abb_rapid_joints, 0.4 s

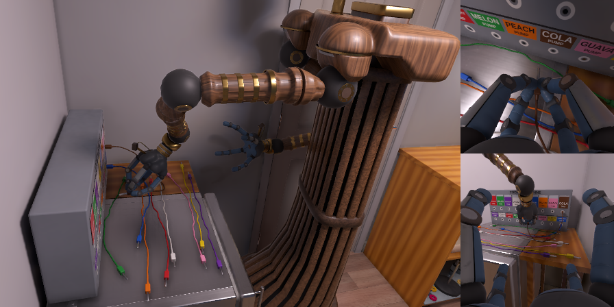R joints 5 -59 10 125 134 -52 3, 318 -181 155, 88 45 17, 44 -59 -68, 195, tips 0 -110 179, 109 0 179, 0 109 179, -109 0 179. L joints 14 91 -130 104 44 -81 -87, 712 90 80, 60 33 -73, 79 -38 48, 8, tips 0 12 176, 11 0 175, 5 -16 178, -16 5 178. Torso joints 446. Base. Camera 485 1170 810, -11 -88 -45, -99 7 10
T_ROB_R: MoveAbsJ [4.8,-59.1,9.7,125.1,134.3,-51.9,3.1], vmax, fine, tool0;
T_ROB_R: g_MoveTo 195.4;
T_ROB_R: Set_thumb [0.0,-109.6,178.9];
T_ROB_R: Set_index [109.4,0.0,179.0];
T_ROB_R: Set_middle [0.0,109.4,179.0];
T_ROB_R: Set_ring [-109.4,0.0,179.0];
T_ROB_L: MoveAbsJ [13.7,90.6,-129.9,104.0,43.5,-80.7,-87.0], vmax, fine, tool0;
T_ROB_L: g_MoveTo 7.9;
T_ROB_L: Set_thumb [0.0,11.5,176.2];
T_ROB_L: Set_index [11.0,-0.3,175.3];
T_ROB_L: Set_middle [4.7,-16.0,178.0];
T_ROB_L: Set_ring [-16.2,4.5,177.9];
Set_torso [445.6];
Set_base [0.0,0.0,0.0];

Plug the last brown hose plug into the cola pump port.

T_ROB_R: MoveAbsJ [4.9,-59.0,9.7,125.0,134.4,-52.0,3.0], vmax, fine, tool0;
T_ROB_L: MoveAbsJ [18.4,89.9,-130.3,104.3,34.4,-72.0,-97.3], vmax, fine, tool0;
T_ROB_L: g_MoveTo 0.0;
T_ROB_L: Set_thumb [0.0,8.8,174.7];
T_ROB_L: Set_index [6.2,0.1,172.6];
T_ROB_L: Set_middle [0.2,-5.4,172.7];
T_ROB_L: Set_ring [-5.9,0.0,172.7];
Set_torso [446.5];
